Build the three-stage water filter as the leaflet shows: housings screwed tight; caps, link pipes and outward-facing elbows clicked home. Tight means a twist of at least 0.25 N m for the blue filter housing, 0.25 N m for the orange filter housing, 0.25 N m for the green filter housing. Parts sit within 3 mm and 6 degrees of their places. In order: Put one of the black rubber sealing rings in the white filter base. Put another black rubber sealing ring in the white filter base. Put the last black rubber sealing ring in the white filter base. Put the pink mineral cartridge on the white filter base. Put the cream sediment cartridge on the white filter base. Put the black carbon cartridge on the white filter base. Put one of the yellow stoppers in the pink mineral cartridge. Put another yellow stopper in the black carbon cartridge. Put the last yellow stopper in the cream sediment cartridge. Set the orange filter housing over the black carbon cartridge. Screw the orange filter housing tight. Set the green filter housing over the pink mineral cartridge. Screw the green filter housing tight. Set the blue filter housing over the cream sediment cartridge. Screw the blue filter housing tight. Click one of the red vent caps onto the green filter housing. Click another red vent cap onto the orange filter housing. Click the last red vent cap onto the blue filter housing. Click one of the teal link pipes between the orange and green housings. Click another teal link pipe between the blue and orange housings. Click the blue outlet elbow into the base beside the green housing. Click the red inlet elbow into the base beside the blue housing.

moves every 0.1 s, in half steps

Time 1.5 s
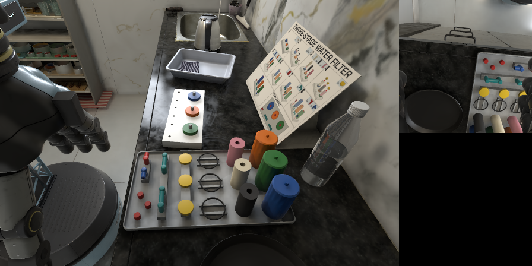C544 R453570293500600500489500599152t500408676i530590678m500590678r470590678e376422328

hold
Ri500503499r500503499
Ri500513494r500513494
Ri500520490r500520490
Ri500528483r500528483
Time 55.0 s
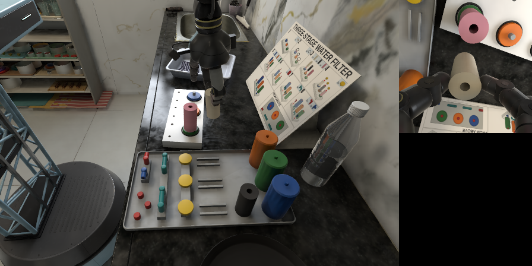C544 R506589388511599506476497597036t500468675i530599675m500527677r470595676e427431370

R456498606502524494500
R457502605502522494500
R459506603502520494500
R457512605502520494500e487488585
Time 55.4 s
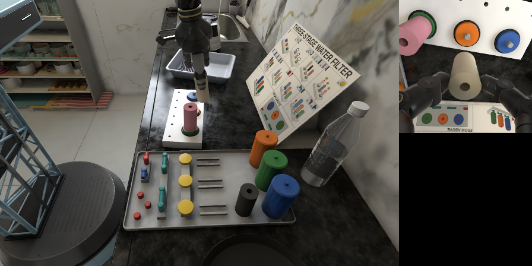C544 R498590409517598505491496600036t500468675i530599675m500527677r470595676e424426388

R459516603499518494500e489494579
R458518600499516494500e493498575
R464522587501512496500e497504570
R473526564501510498500e501510561
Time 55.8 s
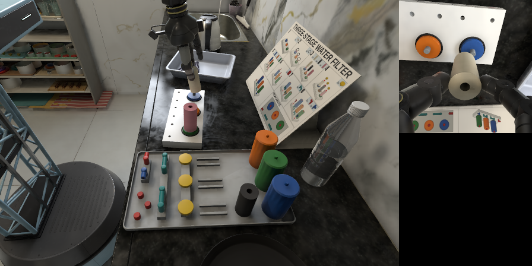C544 R490594427520598503502496600036t500469675i530599675m500527677r470595676e422425403

R485524537e504512545
R494512516e502506523
Re501500506
Re500498497
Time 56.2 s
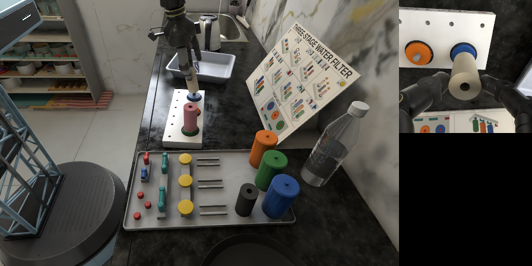C544 R489596431520598503504496600036t500469675i530599675m500527677r470595676e423427409

Re500498497
R500500500498500499500e500500497
Re498498499
R500500500500500500500e500500503
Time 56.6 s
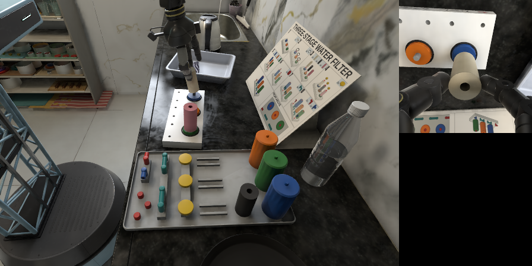C544 R489596431521598502503497600036t500469675i530599675m500527677r470595676e423427409

R498506499500500500500
R497514500496502499500
R500514500
R506508502498500499500
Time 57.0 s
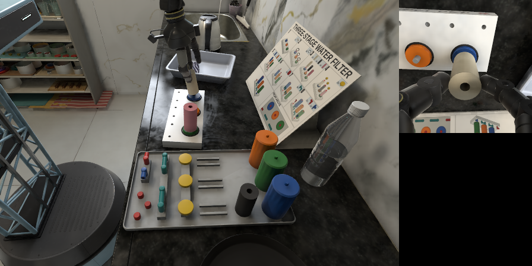C544 R489599431521598500504499600036t500469675i530599675m500527677r470595676e423428413

R510502498
R510502498500500503500
R513502500500500516500
R521504499501500527500e541528441
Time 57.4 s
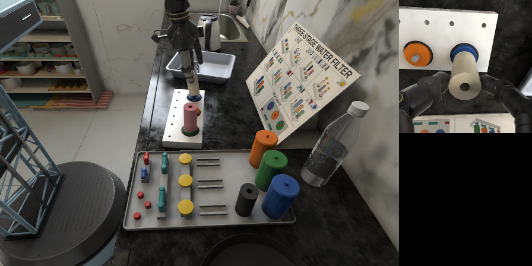C544 R491599431517598501504499600036t500469675i530599675m500527677r470595676e426430410

R524506496501500530500
R517510498502500525500
R507510501501500514500
R504510498
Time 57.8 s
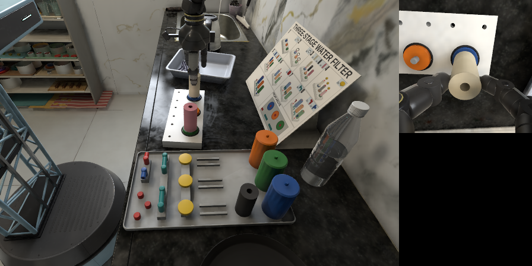C544 R494601430501600501504498600036t500469675i530599675m500528677r470595676e433436402

R500508500
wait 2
R500500500t500512497m500483495
R500498500t500504499m500493499
Rt500499500m500500501
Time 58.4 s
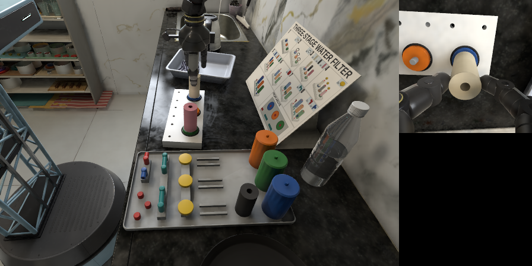C544 R494601431501600502504498600037t500468676i530599675m500528678r470595676e434436402

R500496500m500500499
Rt500499500m500500499
Rt500499500m500500499
Rt500497500m500502500
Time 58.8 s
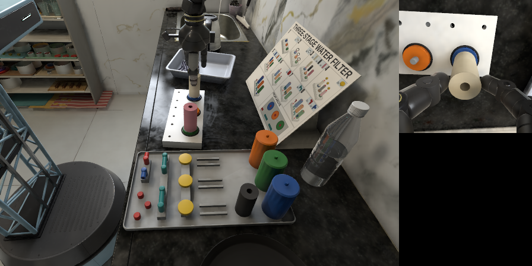C544 R494601431501600502504498600040t500466676i530599675m500530678r470595676e433436401

Rt500493500i500507496m500507500r500508496
Rt500492500i500514491m500508500r500517491
Rt500495500i500519487r500517490
Rt500498500i500517488r500516489
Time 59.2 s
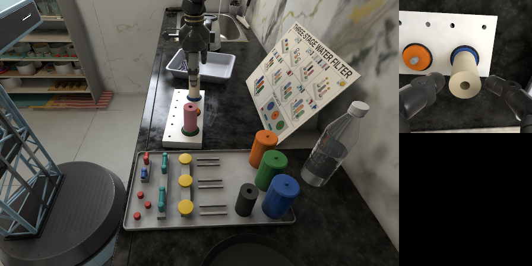C544 R494601431501600502504498600054t500460676i530614665m500537678r470611668e433436402

R498488499t500501500i500512491m500500501r500512491
R498468499i500507494m500499500r500511491
R501452493m500499500r500508494
R504448485502498501500
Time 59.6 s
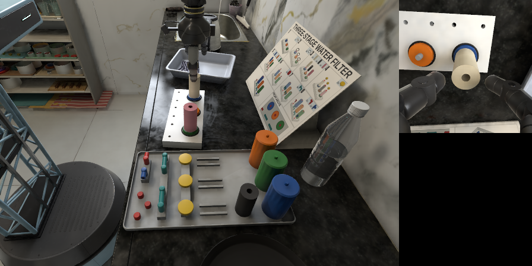C544 R494594430501600502504498600053t500461676i530622660m500537678r470623658e430433400

R512458463500496503500i500503497
R520472436499494502500i500504496
R527486411500492500500
R530498398500490500500i500505496
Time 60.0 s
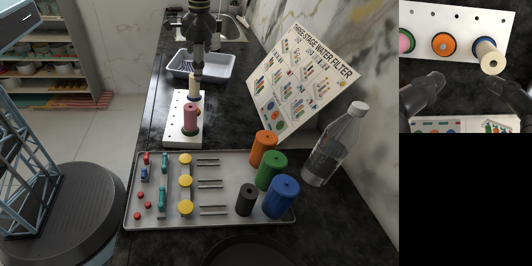C544 R498589416501600502499498600053t500461676i530622660m500537678r470625657e428430392

R534508390502490501500i500503497
R534512390500488500500i500503497
R534512390500486500500i500501499
R532510392500486500500
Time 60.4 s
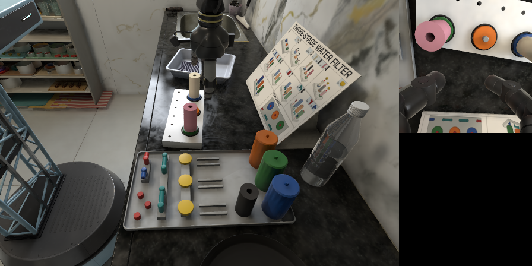C544 R505591394500600502490498599053t500461676i530625657m500537678r470625657e431433377

R532512392500486500500
R532512392500486500500
R532512392500486500500
R534510390500486500500
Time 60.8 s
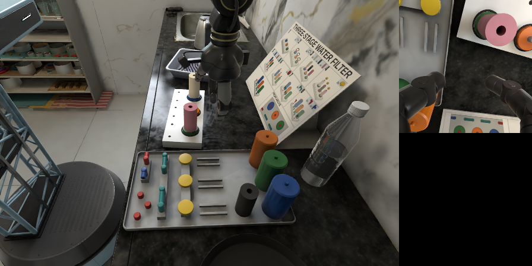C544 R511594373499600503480497598053t500461676i530625657m500537678r470625657e432439363

R531512391500486500500
R532512392500486500500
R532512392500486500500
R532512392500486500500
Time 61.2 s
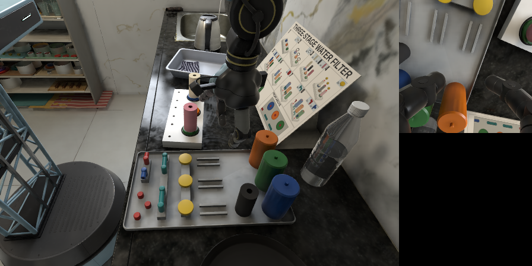C544 R518596351498600503470496595053t500461676i530625657m500537678r470625657e434447349

R532512392500486497500
R532512392500488497500
R531512393498490499500
R532516399500492500500
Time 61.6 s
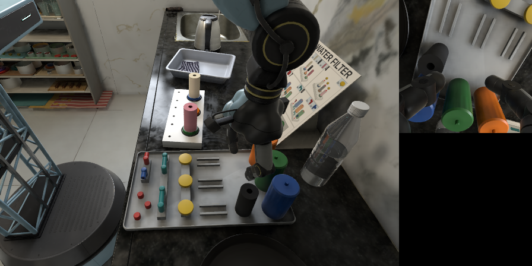C544 R524598329498600503462496593053t500461676i530625657m500537678r470625657e434456337

R525520417500494500500
R517522439498496499500
R511518468
R505508488
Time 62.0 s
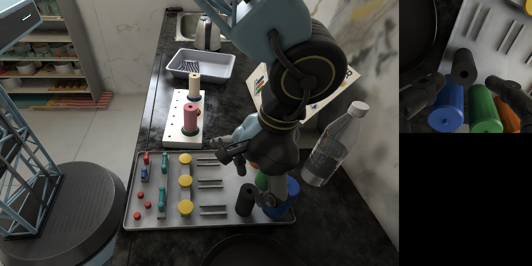C544 R528602318499600504460496591053t500461676i530625657m500537678r470625657e436464330

hold
hold
R500500500500500500500
hold
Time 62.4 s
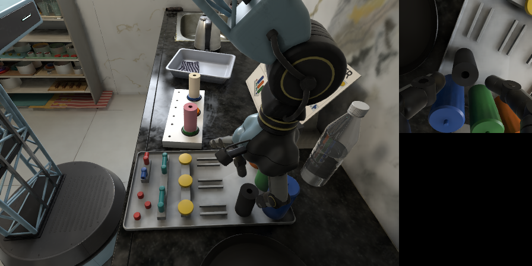C544 R528602318499600503460496591053t500461676i530625657m500537678r470625657e436465330

R500500500
R499502502
R499516502
R500534500
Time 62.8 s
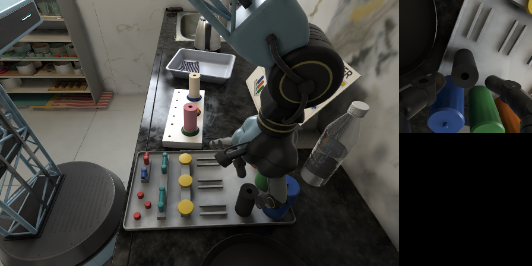C544 R528604318499600503460496591053t500461676i530625657m500537678r470625657e436465330

R501540498
R500534500
R499520502
hold
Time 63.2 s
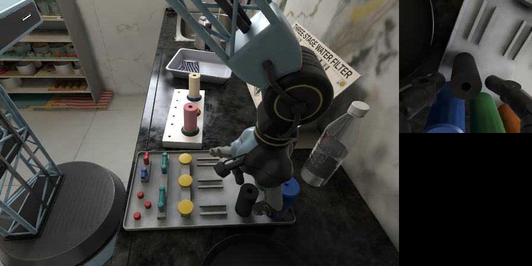C544 R528610318499600503460496592053t500461676i530625657m500537678r470625657e438470329

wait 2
R500500500
Rt500501500m500498500
Rt500505500m500495500
hold
Rt500505500m500495500
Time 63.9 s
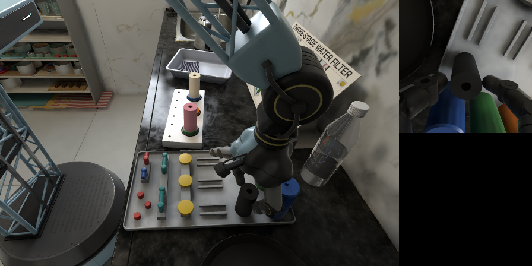C544 R528610318499600503460496592045t500464676i530625657m500533678r470625657e438470329

Rt500505500m500495500
Rt500505500m500495500
Rt500505500m500495500
Rt500499500m500499500
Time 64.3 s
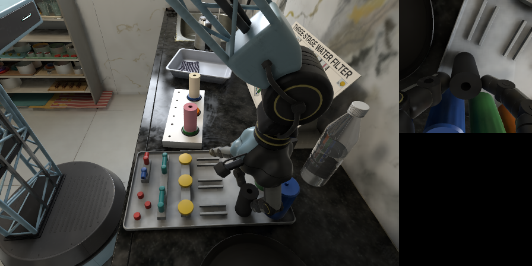C544 R528610318499600503460496592038t500468676i530625657m500530678r470625657e438470329

Rt500504499i500497502m500491498r500498502
Rt500510497i500493506m500483494r500494505
R500496500t500515495i500493506m500478492r500493506
R499474502i500492506r500492506
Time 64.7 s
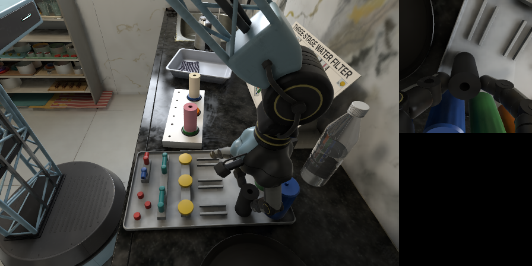C544 R528610318499600503460496592035t500469675i530619662m500527677r470619662e438470329

R498448506500498500500t500515496i500492506m500479493r500492506
R490422518500496497500i500492506r500492506
R482410537498494496500i500492505r500492505
R472412562498494496500i500492505r500492505
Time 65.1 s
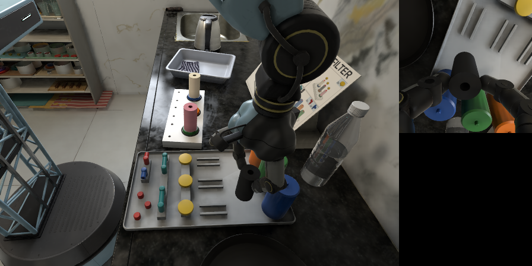C544 R526594323501600502457498590035t500469675i530609669m500527677r470609669e433459332

R462424583500492497500i500492505r500492505
R456442594500492497500i500492505r500492505
R452450598498490496500i500492504r500493504
R452458605498490496500
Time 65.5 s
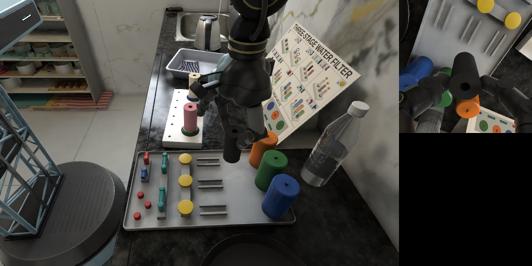C544 R517583342504600501452501588035t500469675i530599674m500527677r470600674e425442341

R452462608499490494500
R452468605499490494500i500496501r500498501
R452472605499488494500
R450476607499488494500
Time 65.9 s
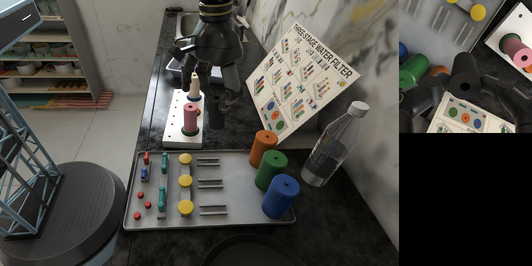C544 R507577363509600500445505584035t500469675i530594676m500527677r470598675e418429352

R449482608499490494500
R449486608499490494500
R451492610499490494500
R451498610501488496500
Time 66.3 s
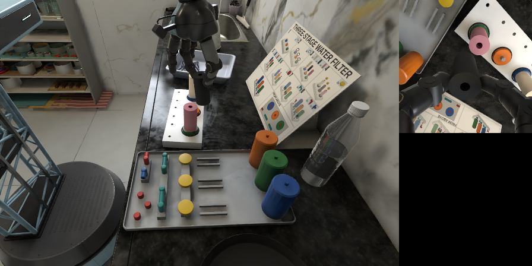C544 R497574385514599500440508580035t500469675i530594676m500527677r470598675e412421365

R450508604501490496500
R456524591501492496500
R465546577501492496500
R476572558500492497500
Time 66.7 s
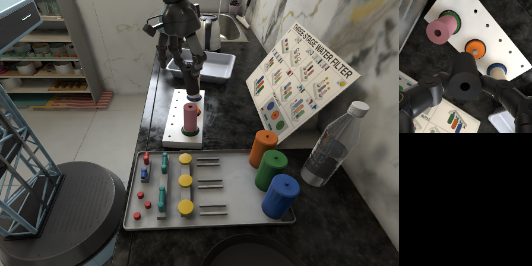C544 R489581403517599501435510576035t500469675i530594676m500527677r470598675e413419376

R482588540500494497500
R489582522500496497500
R495560509
R497532500500498497500
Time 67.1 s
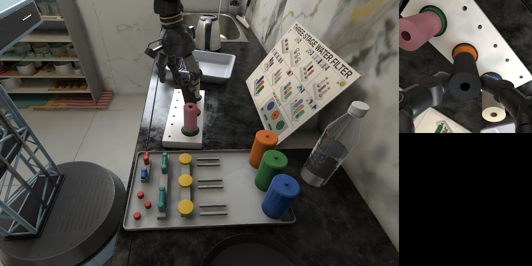C544 R488596407518598501434511574035t500469675i530594676m500527677r470598675e422425385

hold
hold
hold
hold
R503506500
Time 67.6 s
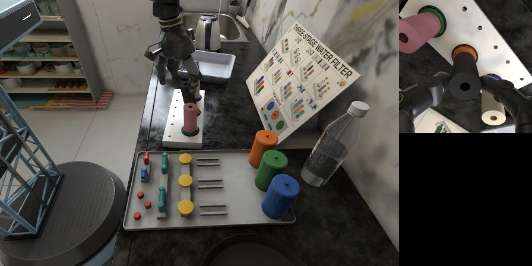C544 R487596407519598501434512574035t500469675i530594676m500527677r470598675e423426386

R504512501500500497500
R507514501
R506508499
R507502501
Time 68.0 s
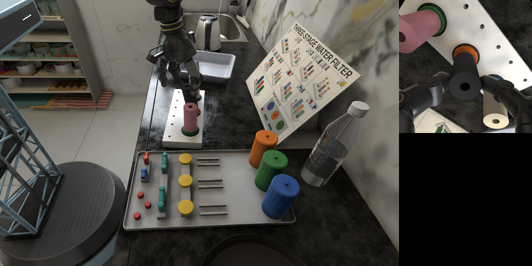C544 R489599407520598501434512574035t500469675i530594676m500527677r470598675e425427388

R508502499500500503500e509508489
R516504500501500514500e520520457
R521504497501500527500e532536430
R521504497501500530500
